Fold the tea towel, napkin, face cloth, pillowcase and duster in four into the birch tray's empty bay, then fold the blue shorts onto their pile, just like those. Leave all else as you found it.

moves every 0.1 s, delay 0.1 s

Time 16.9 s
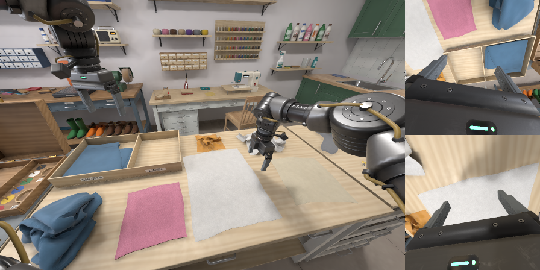C535 R567624364500600500517500401110e582540305 L421555352500600500403500524110e400489293

hold
hold
hold
L498499499
L495498498501501499500
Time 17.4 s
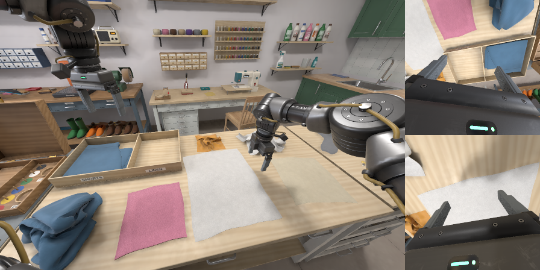C535 R567624364500600500517500401110e583540305 L421555352500600500403500524110e400489293

L491497498502501498500
L487497496503502497500
L483497495503502496500
L480497493503503496500e480503482
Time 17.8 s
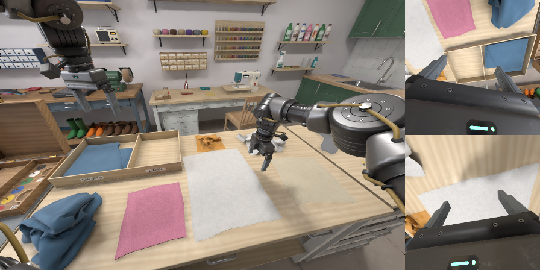C535 R567624364500600500517500401110e582540305 L417554351503600503403502526110e396490291

L477497493504503495500e477504479
R501500500 L476498491505504494500e472507476
L475499490506505493500e468512475
L474502489507507492500e466516474
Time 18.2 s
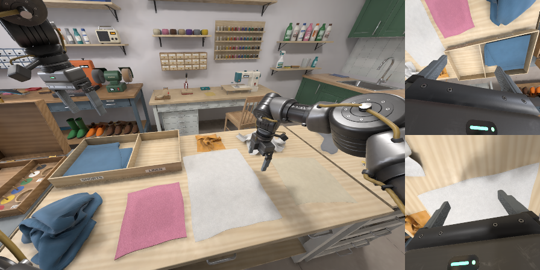C535 R567624364500600500517500401110e582540305 L408553348511599508405508531110e386492283

L475505489508508491500e464520473
L477509489508509491500e463525473
L481512489509510490500e462530474
L486515490510512489500e462536475
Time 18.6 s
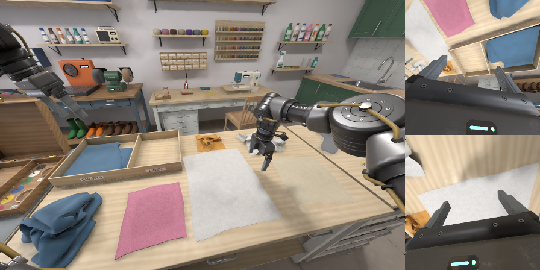C535 R567624364500600500517500401110e583540305 L398556344527595518412517545110e368503270

L492517492511513489500e464541478
L498520494512515488500e467546483
L507521497514517488500e470551488
L516520500515519488500e473555494
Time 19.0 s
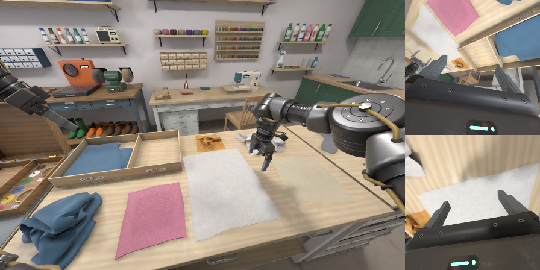C535 R567624364500600500517500401110e583540305 L396562341544586524424521562110e357516264

L526518503517521488500e478557502
L534516505517522488500e483558509
L540524507513519487500e489560518
L539541508501511488500e495558527
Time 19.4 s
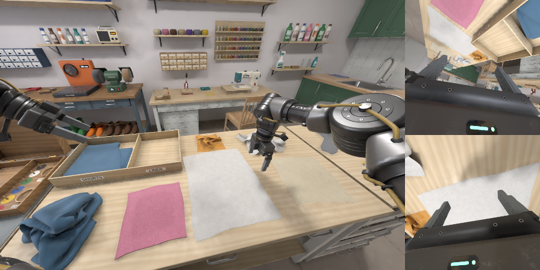C535 R567624364500600500517500401110e583540305 L407570342565571527449515585110e348538264

L537557507489504490500e501552533
L539564504482501492500e507549535
L545561501481502495500e511541539
L554555499482504497500e519539544
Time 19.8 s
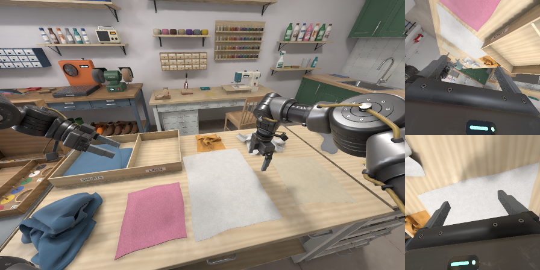C535 R567624364500600500517500402110e583540305 L423592344576564512458534584110e348560276

L565544501486508498500e527534553
L573537501489511500500e535528558
L576527500492512502500e540515559
L575522496494513504500e545507558
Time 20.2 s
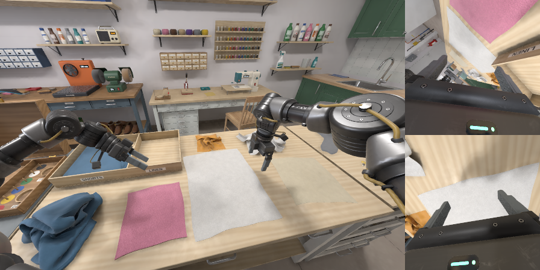C535 R567624364500600500517500401110e583540305 L449609344577563491468550581110e358574296

L570519492496514507500e549497555
L564517489498514510500e552489551
L556516488501513513500e553480546
L548515488503512514500e553474542
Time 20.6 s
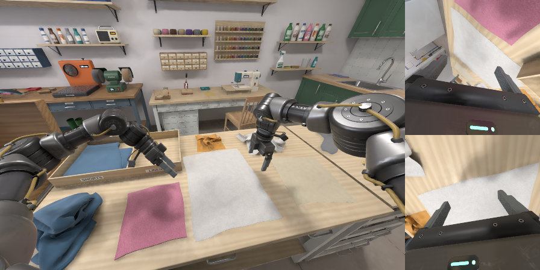C535 R567624364500600500517500401110e583540305 L476617341566570474478551583110e378573318

L538513490505511515500e551469534
L530512493506510516500e552467528
L522511496508509517500e549463523
L515510499509508517500e546462517
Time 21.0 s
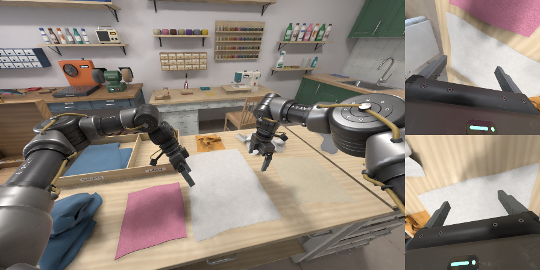C535 R567625364500600500517500401110e583540305 L490622337546584471482541589110e399562332

L509508503510506517500e544461511
L504506506510505516500e541464507
L499504509510504515500e537467503
L497501511510503513500e533468500
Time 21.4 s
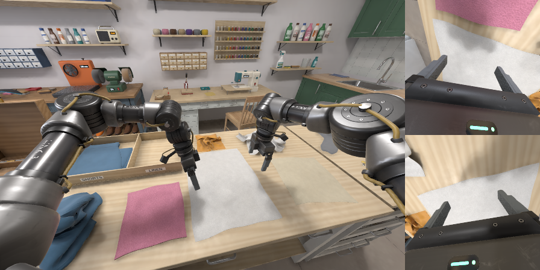C535 R567625364500600500517500401110e582540305 L494625339523595480482524595110e417547337

L495500512510502512500e529470497
L495498512509502510500e525474496
L494498510508501509500e522479496
L495497509507501507500e517483496
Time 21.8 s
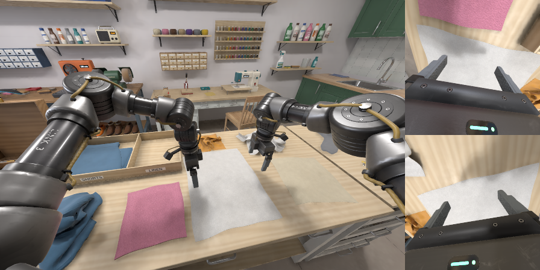C535 R567624364500600500517500401110e582540305 L492625344508599493483509598110e429535336

L495498507506501506500e514487497
L496498506504500504500e510491497
hold
L499499501
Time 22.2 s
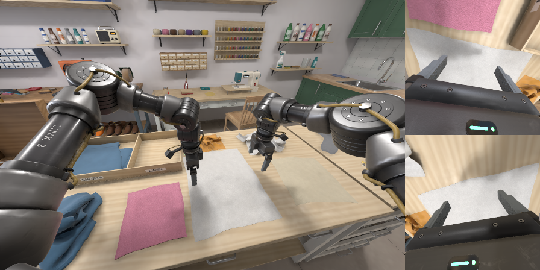C535 R567624364500600500517500401110e582540305 L490624347500600500483500598110e435530335

L500499500
hold
hold
R500510500500500500484 L500510500500501501484
R500520500500500500468 L500520500500501501468
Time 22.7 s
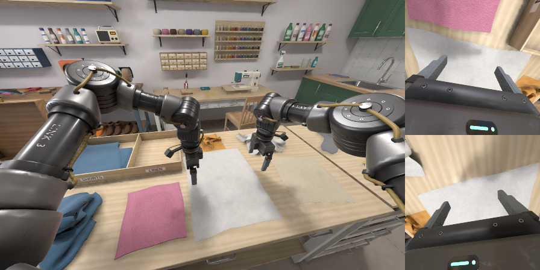C535 R567624364500600500517500401110e583540305 L490624347500600500483500598110e435529335

R500526501 L500526500
R500525502500501500464 L500526501500500500470
R499525501 L500526500
R500525500501500500476 L499526500500500500481
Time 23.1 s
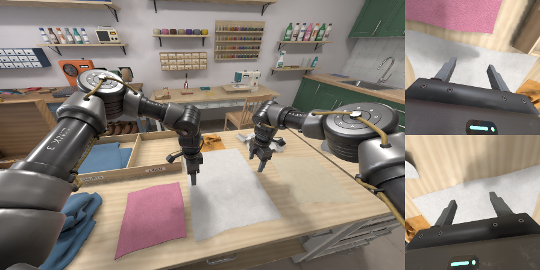C535 R567633364500600500517500401069e582546306 L490633347499600500484500599064e436535337

R500525500 L499525500
R500525500500500500500 L500524500
R500521500 L501521500e504512503
R500517500 L500517500
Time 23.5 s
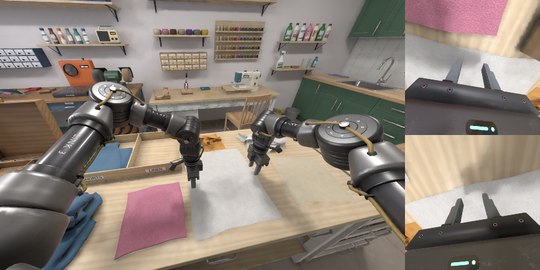C535 R567644364500600500517500401045e582554307 L490644347499600499484500599045e438544339

R500513500 L499513500
R500513499 L500512499
R500508500 L500508500
hold
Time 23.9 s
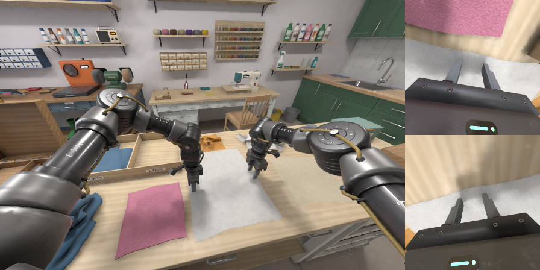C535 R567649364500600500517500401045e581557308 L490650347499600500484500599045e439547339

hold
hold
hold
hold
